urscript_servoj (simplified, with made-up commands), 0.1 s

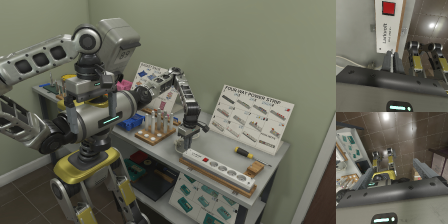R joints 164 40 -115 97 -33 111 -125, 282 -192 471, 0 0 -100, 0 -100 0, 110. L joints 45 100 -56 139 87 -78 33, 256 349 96, -1 0 -100, -14 -99 0, 8. Torso joints 378. Base. Camera 774 -537 793, -53 72 -45, 79 61 5
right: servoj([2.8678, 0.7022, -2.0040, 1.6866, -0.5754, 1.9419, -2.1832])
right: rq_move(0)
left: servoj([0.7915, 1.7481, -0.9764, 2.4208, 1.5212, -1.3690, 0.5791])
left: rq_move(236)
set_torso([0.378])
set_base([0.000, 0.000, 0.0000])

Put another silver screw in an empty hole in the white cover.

left: servoj([0.7804, 1.7446, -0.9870, 2.4192, 1.5020, -1.3588, 0.5833])
left: rq_move(255)
